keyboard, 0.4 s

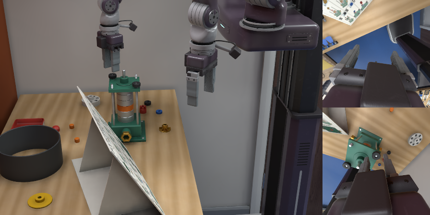R -181 606 1589, 0 100 -1, -63 0 78, 41. L 106 541 1196, 0 100 0, 50 0 87, 94. Base. Camera 855, 0 44 90, 100 1 0

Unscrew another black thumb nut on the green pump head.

R> d1 f24
